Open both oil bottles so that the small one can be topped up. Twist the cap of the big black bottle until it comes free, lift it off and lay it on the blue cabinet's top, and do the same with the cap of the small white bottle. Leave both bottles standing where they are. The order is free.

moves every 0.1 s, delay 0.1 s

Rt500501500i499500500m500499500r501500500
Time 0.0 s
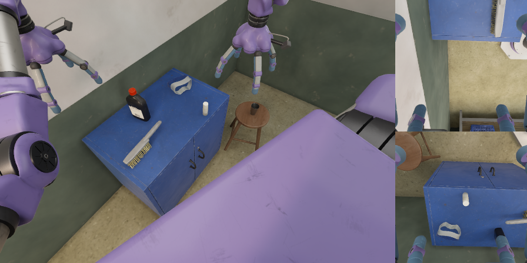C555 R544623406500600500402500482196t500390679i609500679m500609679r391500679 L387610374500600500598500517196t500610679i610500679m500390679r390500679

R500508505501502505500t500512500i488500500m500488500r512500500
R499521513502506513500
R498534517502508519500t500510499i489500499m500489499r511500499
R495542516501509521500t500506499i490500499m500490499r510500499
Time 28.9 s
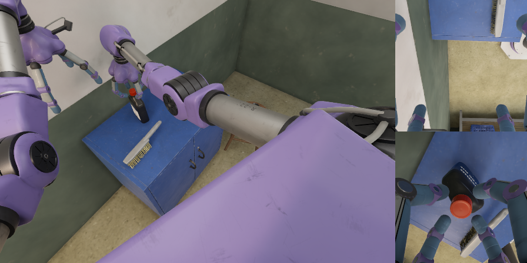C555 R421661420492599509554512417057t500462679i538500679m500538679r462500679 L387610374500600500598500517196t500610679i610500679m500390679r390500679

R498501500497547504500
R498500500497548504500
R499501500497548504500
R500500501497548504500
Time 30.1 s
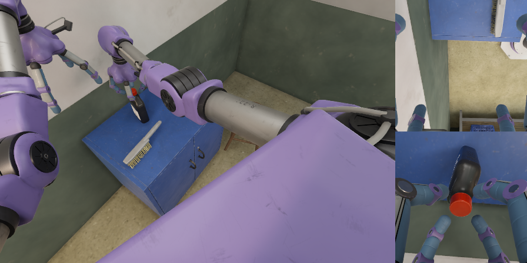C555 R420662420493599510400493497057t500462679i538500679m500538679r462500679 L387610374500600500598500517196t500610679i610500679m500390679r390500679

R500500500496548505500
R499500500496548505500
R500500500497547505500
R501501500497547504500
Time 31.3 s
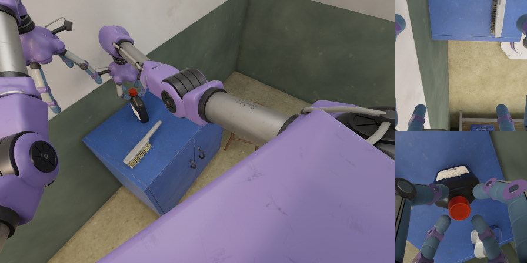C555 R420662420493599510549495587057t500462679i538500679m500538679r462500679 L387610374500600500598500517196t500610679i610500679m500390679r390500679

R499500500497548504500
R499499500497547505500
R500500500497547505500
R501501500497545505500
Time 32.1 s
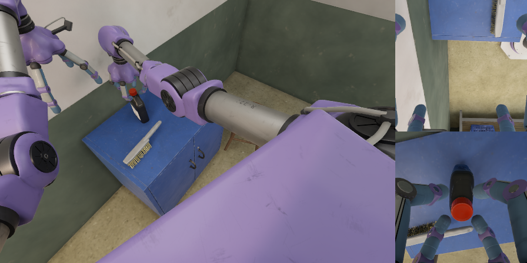C555 R420662420493599510599508491057t500462679i538500679m500538679r462500679 L387610374500600500598500517196t500610679i610500679m500390679r390500679

hold
R501500500
R502500499500499500500
R502500499
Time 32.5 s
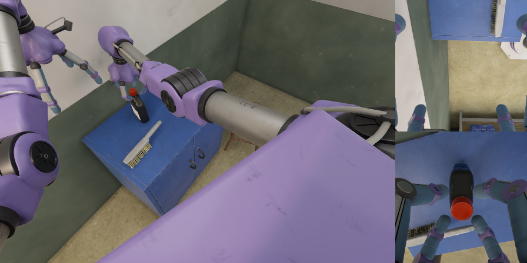C555 R420662420493599510599507491057t500462679i538500679m500538679r462500679 L387610374500600500598500517196t500610679i610500679m500390679r390500679

hold
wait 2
Rt500505500i494500500m500494500r505500500
hold
Rt500505500i494500500r505500500
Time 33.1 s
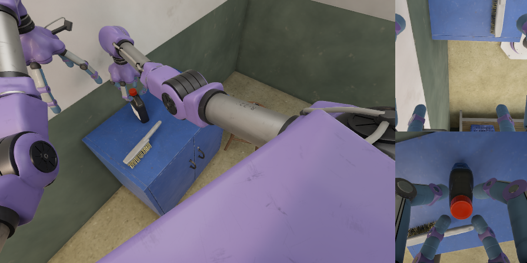C555 R421662420493599510599507491052t500464679i536500679m500536679r464500679 L387610374500600500598500517196t500610679i610500679m500390679r390500679

Rt500505500i494500500m500494500r505500500
Rt500505500i494500500m500494500r505500500
Rt500505500i494500500m500494500r505500500
Rt500505500i494500499m500494499r506500499
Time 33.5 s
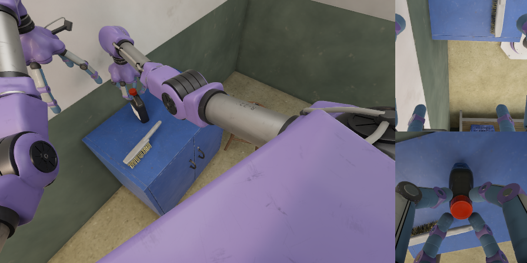C555 R421662420493599510599507491039t500471679i529500679m500529679r470500679 L387610374500600500598500517196t500610679i610500679m500390679r390500679

Rt500505500i494500499m500494499r506500499
Rt500505500i499500500m500497500r505500500
Rt500499500m500500499r501500501
R500500500t500508496i485500493m500486493r512500494
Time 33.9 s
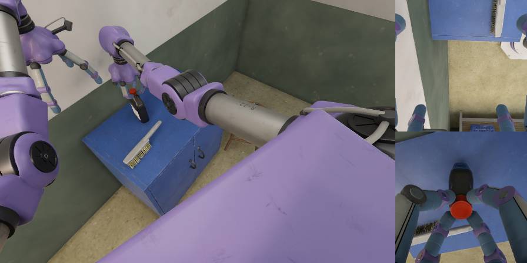C555 R421662420493599510599507491032t500475679i526500680m500526680r474500679 L387610374500600500598500517196t500610679i610500679m500390679r390500679

Rt500516491i474500486m500475486r522500487
R500502500501496500500t500518490i473501484m500474485r524500485
R500505500501489499500
R500510499501485499500t500516491i475501485m501476486
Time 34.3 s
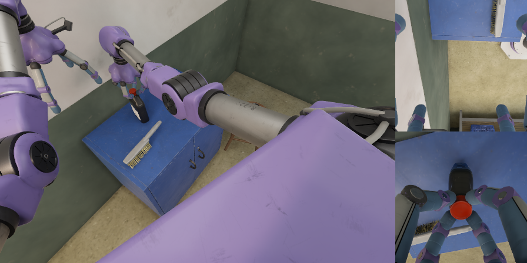C555 R421662420493599510600507496028t500476678i524499679m500524678r476500678 L387610374500600500598500517196t500610679i610500679m500390679r390500679

R501516498501482498500t500518490i472501483m501473484r526500485
R502519497501475497500t500520488i469500480m502469481r529500482
R503520497502464496500t500523486i466500477m501466478r532501479
R504520497502455494500i466499478
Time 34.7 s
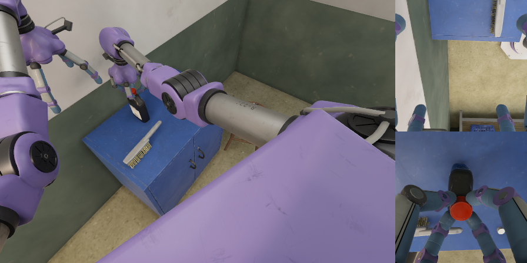C555 R420662421492599511596504527028t500476678i523501678m497523677r476498677 L387610374500600500598500517196t500610679i610500679m500390679r390500679

R504519496502451494500m503467479r532502480
R504517496502450494500t500522487
R504513497503451494500
R504508497503454494500
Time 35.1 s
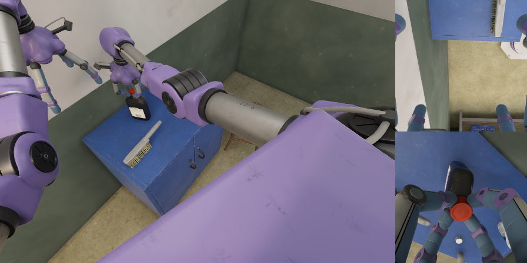C555 R420663421492599510556496583027t500477677i523504678m495524678r476497676 L387610374500600500598500517196t500610679i610500679m500390679r390500679

R502504498502463495500
R502501499502473496500
R501501500501485498500
R501501500501494499500m505465477
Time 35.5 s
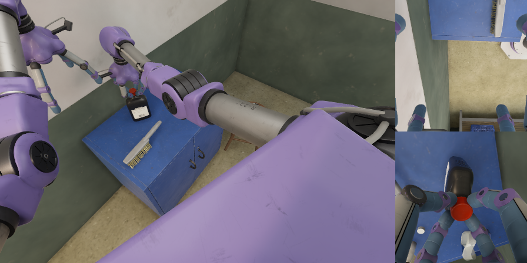C555 R420662420493599510511491599027t500478676i522504678m495525679r476498677 L387610374500600500598500517196t500610679i610500679m500390679r390500679

hold
Rt500518490i471497482m505468480r530502482
Rt500521488i468497479m505465477r533502479
hold
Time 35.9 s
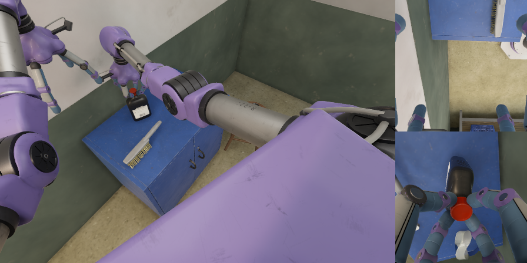C555 R421662420493599510509491599028t500478677i522504678m495525679r476498678 L387610374500600500598500517196t500610679i610500679m500390679r390500679

Rr534501478
Rm504465477
hold
hold
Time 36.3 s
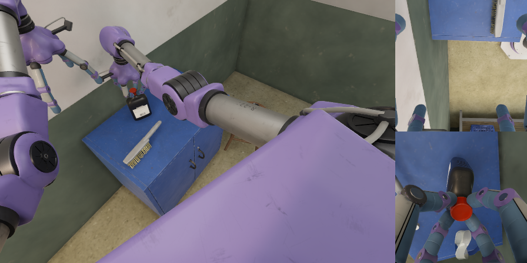C555 R421662420493599510509491599028t500478677i522503678m495525678r476498678 L387610374500600500598500517196t500610679i610500679m500390679r390500679

hold
hold
hold
R499498499500506500500 Lt500495500i495500500m500505500r505500500
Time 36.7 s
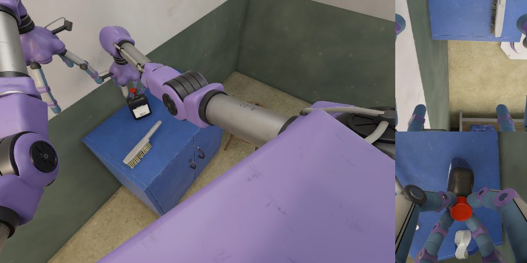C555 R421662420493599510509491599028t500478677i522503678m495525678r476498678 L387610374500600500598500517196t500610679i610500679m500390679r390500679

R499494499499513501500
R498492498498525503500t500519489i471499482m503468480r531500480 Lt500496500i495500500m500505500r505500500
R497491498498537504500t500520488i470499481m503467479r532500479 Lt500497500i496500500m500504500r504500500
R497493496498544504500t500522487i468499479m503465477r534500478 Lt500497500i495500500m500505500r505500500
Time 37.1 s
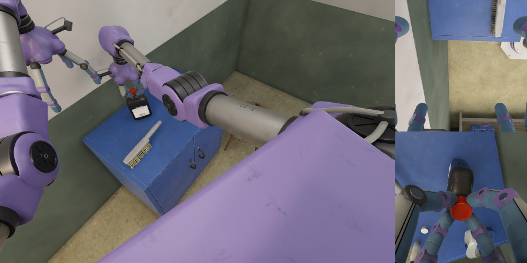C555 R421661419493599509528493596028t500477677i522503678m495524678r476498678 L387610374500600500598500517190t500605679i605500679m500395679r395500679

R497494496498545504500 Lt500497500i496500500m500504500r504500500
R498496496498539504500 Lt500497500i496500500m500504500r504500500
R498498498498530503500 Lt500497500i496500500m500504500r504500500
R498502499499518502500 Lt500497500i496500500m500504500r504500500
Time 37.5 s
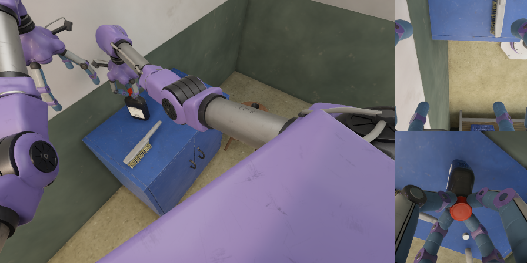C555 R420660417494599510582500557027t500477677i522504678m494524678r476497678 L387610374500600500598500517179t500600679i598500679m500402679r402500679

R499503499500508501500 Lt500497500i496500500m500504500r504500500
R500502499 Lt500497500i496500500m500504500r504500500
Lt500496500i496500500m500504500r504500500
Lt500496500i496500500m500504500r504500500
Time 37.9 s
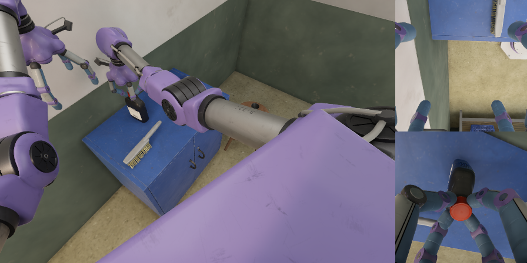C555 R419662417494599510588501547027t500477677i522504678m494524678r476496678 L387610374500600500598500517170t500596679i593500679m500407679r407500679

Lt500497500i496500500m500504500r504500500
Ri469498480m505466478r534502477 Lt500497500i496500500m500504500r504500500
Lt500497500i496500500m500504500r504500500
Lt500496500i496500500m500504500r504500500
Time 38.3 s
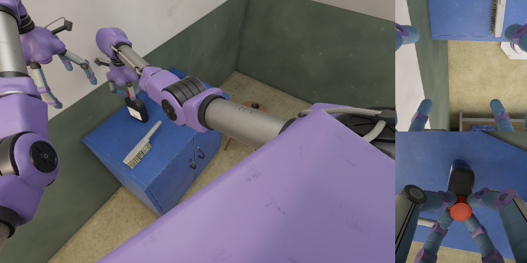C555 R419662417494599510588501547027t500477677i522504678m494524678r476497678 L387610374500600500598500517161t500592679i589500679m500411679r411500679

Lt500496500i495500500m500505500r505500500
Lt500496500i495500500m500505500r505500500
Lt500497500i495500500m500505500r505500500
Lt500497500i495500500m500505500r505500500
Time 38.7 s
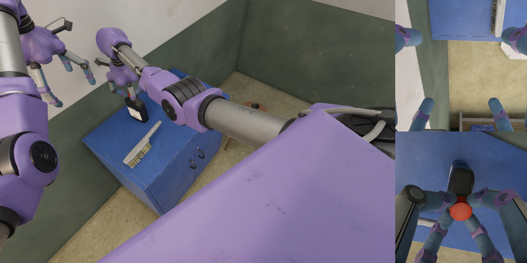C555 R419662417494599510588501547028t500477677i522504678m494524678r476497678 L387610374500600500598500517151t500587679i583500679m500417679r417500679

Lt500496500i495500500m500505500r505500500
R500500500t500516491i478498487m503475485r525501485 L500501500t500496500i495500500m500505500r505500500
R500501500t500505498i493500497m501492497r508500497 L501505500501498498500t500496500i495500500m500505500r505500500
R500502500t500499500i501500500m500501500r499500500 L501511500502496496500t500496500i495500500m500505500r505500500
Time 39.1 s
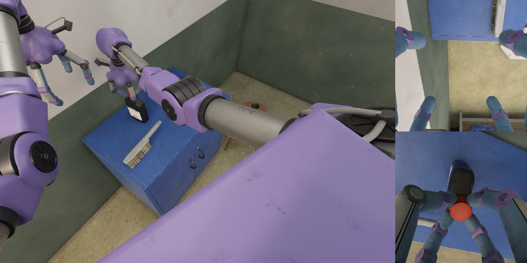C555 R419662417493599510588501547028t500477677i522504678m494524678r475497678 L387610374500600500598500518141t500582679i578500679m500422679r422500679

Rt500497500i503500500m500503500r497500500 L501518501504494493500t500496500i495500500m500505500r505500500
Rt500495499i506500499m500506499r495500499 L501525501506491490500t500496500i495500500m500505500r505500500
Rt500487500i514498499m503513499r487502500 L501532500507489488500t500496500i495500500m500505500r505500500
R500501500499502501500t500489501i514497500m504512500r489503501 L502536500508487487500t500496500i495500500m500505500r505500500
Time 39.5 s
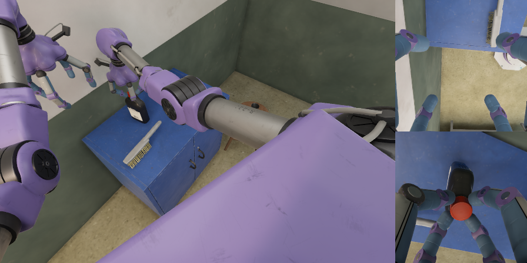C555 R419662417493599510588501547035t500473677i526503678m494527678r473497678 L388617375509599506596489526131t500578679i573500679m500427679r427500679

R500500500499511501500i509497501m504508501 L502538500509485487500t500495500i495500500m500505500r505500500
R500499501499520502500 L502539500509484487500t500495500i495500500m500505500r505500500
R499499500499524502500m502500501 L502540499509483487500t500495500i495500500m500505500r505500500
R500499501498525502500 L503541499510482487500t500495500i495500500m500505500r505500500
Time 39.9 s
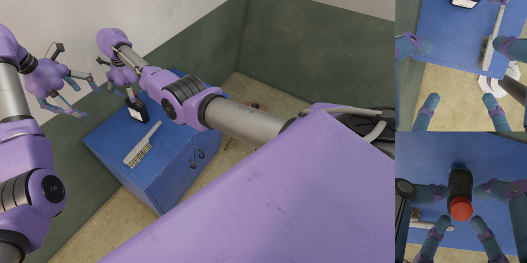C555 R419662417493599510596504529057t500462678i538500678m499538679r462499678 L389635375527594523582465545119t500572679i566500679m500434679r434500679

R500499500498525503500 L503542499510481486500t500495500i495500500m500505500r505500500
R500498500499523503500 L505541501509480486500t500495500i495500500m500505500r505500500
R500500500499514501500 L507539504507479485500t500495500i495500500m500505500r505500500
L509537507506478484500t500495500i495500500m500505500r505500500
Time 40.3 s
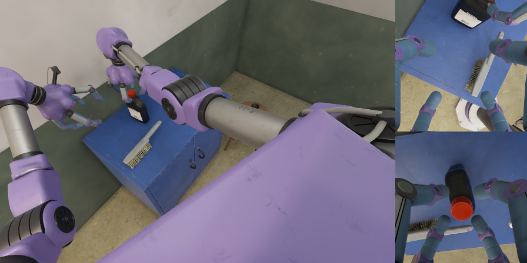C555 R419662418493599510600508495056t500462678i538500678m500538679r462500678 L391652376535583544558444560107t500566679i561500679m500439679r439500679

R500500500 L509534510505478483500t500495500i495500500m500505500r505500500
L509530512505479483500t500495500i495500500m500505500r505500500
L509525514504480482500t500495500i495500500m500505500r505500500
L509522515503481482500t500494500i495500500m500505500r505500500
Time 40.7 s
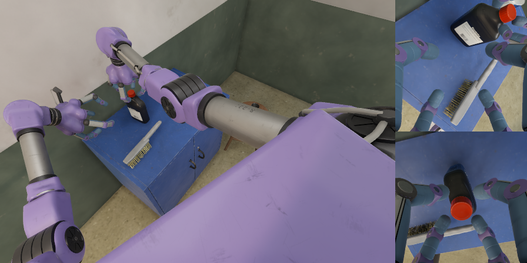C555 R419661418493599510600507494056t500462678i538500678m500538679r462500678 L395665381538570560521430568095t500559679i555500679m500445679r445500679

L509520516503482482500t500494500i495500500m500505500r505500500
L509518517502483483500t500494500i495500500m500505500r505500500
L508515517502484484500t500494500i495500500m500505500r505500500
L507512517502485485500t500494500i495500500m500505500r505500500
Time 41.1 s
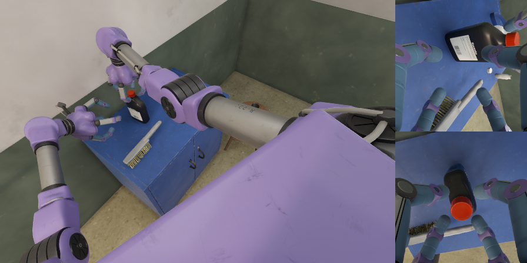C555 R419661418493599510600507494056t500462678i538500678m500538679r462500678 L399673388538558572485427567082t500552679i549500679m500451679r451500679

L506511515501486487500t500494500i495500500m500505500r505500500
L505509514501488489500t500494500i495500500m500505500r505500500
L505507512501490491500t500494500i495500500m500505500r505500500
L504505510501492493500t500494500i495500500m500505500r505500500
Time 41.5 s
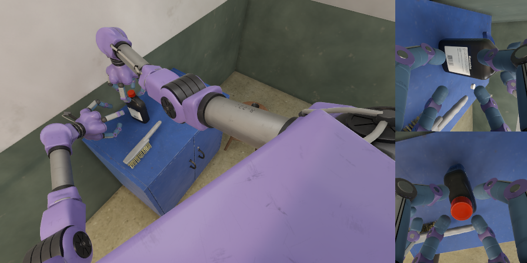C555 R419662418493599510600507494056t500462678i538500678m500538679r462500678 L401677395534551579459432561068t500544679i544500679m500456679r456500679

L503503509501494495500t500494500i495500500m500505500r505500500
L503502507501496496500t500495500i495500500m500505500r505500500
L502502505501497497500t500495500i495500500m500505500r505500500
L502501504501498498500t500495500i495500500m500505500r505500500
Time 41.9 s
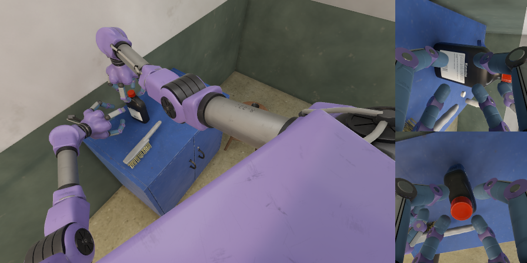C555 R419661418493599510600507494056t500462678i538500678m500538679r462500678 L402678398531547583450434556055t500537679i538500679m500462679r462500679

L501500502500499499500t500495500i495500500m500505500r505500500
Lt500495500i495500500m500505500r505500500
L500500500t500495500i494500500m500506500r506500500
Lt500495500i494500500m500506500r506500500
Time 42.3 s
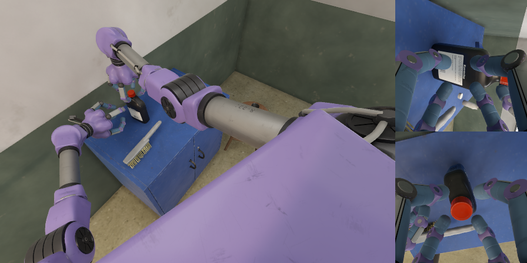C555 R419661418493599510600507494056t500462678i538500678m500538679r462500678 L402678399530546583448435555043t500531679i532500679m500468679r468500679

Lt500495500i494500500m500506500r506500500
Lt500495500i494500500m500506500r506500500
Lt500495500i494500500m500506500r506500500
Lt500494500i494500500m500506500r506500500
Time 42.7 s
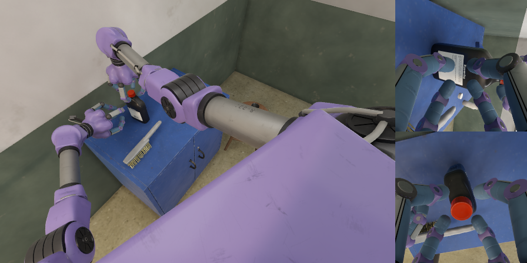C555 R419661418493599510600507494056t500462678i538500678m500538679r462500678 L402678399530546583448435555030t500525679i525500679m500475679r475500679

Lt500494500i494500500m500506500r506500500
Lt500494499i494500499m500506499r506500499
Lt500494499i493500499m500507499r507500499
Lt500495500i494500500m500506500r506500500
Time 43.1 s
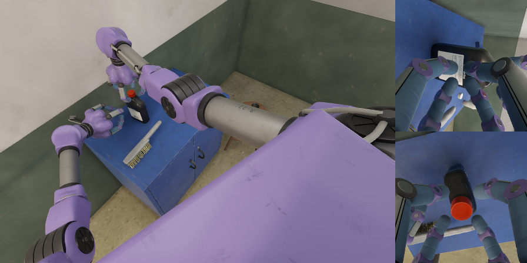C555 R419661418493599510600507494056t500462678i538500678m500538679r462500678 L402678399530546583448435555016t500517679i518500679m500482679r482500679

Lt500496500i495500500m500505500r505500500
Lt500496500i495500500m500506500r506500500
Lt500495500i494500499m500506499r506500499
Lt500495500i494500499m500506499r506500499
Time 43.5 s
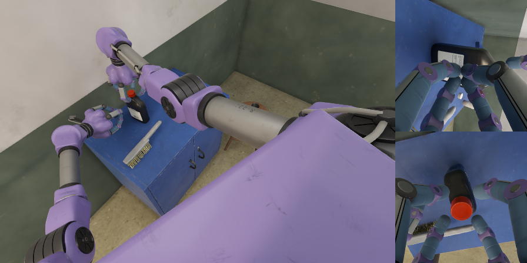C555 R419661418493599510600507494056t500462678i538500678m500538679r462500678 L402678399530546583448435555006t500513679i513500679m500487679r487500680

Rt500504500i496500500m500494499r504500500 L500501501t500494500i493500499m500506499r507500499
R501500499 L502502507501499499500t500496498i494500497m500507497r507500497
R502500499500499500500t500504500i496500500m500495500r504500500 L504503513502498498500t500494496i491500495m500510495r510500495
Rt500504500i496500500m500496500r504500500 L506505517501497498500t500493496i490500495m500511495r510500495
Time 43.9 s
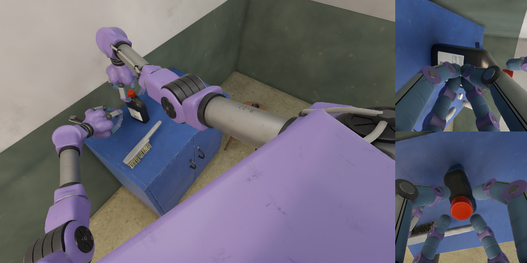C555 R419662417493599510600507494048t500466678i535500678m500533678r465500679 L403679401530545584447435554003t500511681i512500681m500489681r489500681

R500500500t500504500i496500500m500496500r504500500 L506505518501497498500
Rt500504500i496500500m500495500r504500500 L505506516501497499500r510500495
Rt500504500i496500500m500495500r504500500 L504507513500496499500i491500495m500509495
Rt500504500i496500500m500495500r504500500 L503507510r509500495
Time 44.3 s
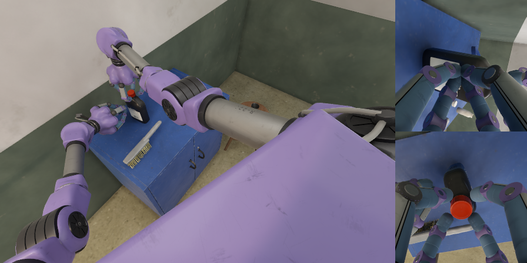C555 R419662417493599510600507495039t500471678i531500679m500529679r469500679 L405681408528543586443436551002t500511680i511500681m500489681r489500681

Rt500504500i496500500m500495500r505500500 L503506507500497500500t500494497i491501495m501509495r509499495
Rt500504500i495500500m500495500r505500500 L501504505499497500500
Rt500504500i495500500m500500499r505500500 L502503503i491500495
Rt500499500i495500500m500500499r505500500 L500501503
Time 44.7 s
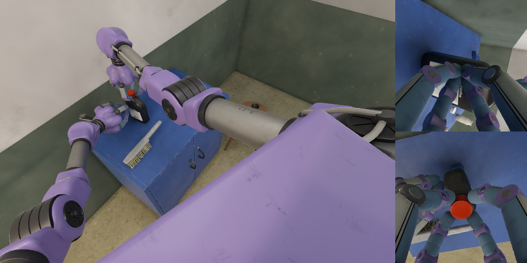C555 R419661417493599510600507495032t500474679i527500679m500526680r474500679 L406684411525544587440436549002t500511680i511500681m500489681r489500681

Rt500505498i493500497m500490496r507500497 Li492500495m501508495
Rt500514492i480500489m500475488r520500489 L500500500r508499495
Rt500523487i469500480m500465479r531500479 Lt500495496
Rt500525485i466500477m500464476r534501477
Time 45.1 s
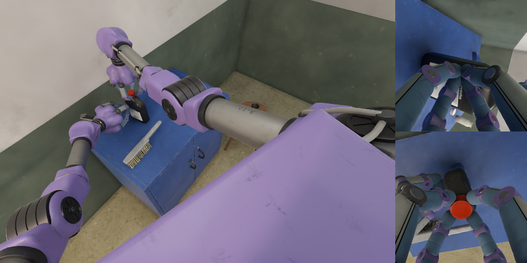C555 R419662417493599510600507495029t500475678i524500679m500524679r476499679 L406684411524544586440437549002t500510680i512500680m500489681r489499681

R500503500i467500478m500465477r533501478 Li492501496m500508496r508499496
R501509499t500524486r532501479
R501515498
R502520497
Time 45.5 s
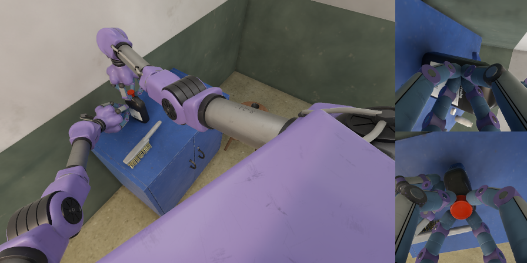C555 R419662418493599511600508495028t500476678i524500678m500523678r477499678 L406684411524544586440437549003t500511679i512500680m500489681r489500680

R502522497500493499500 Lr507499496
R502522497500482498500 Li493500496m501508496
R502522496500474496500
R503522496501472496500 Lt500495497
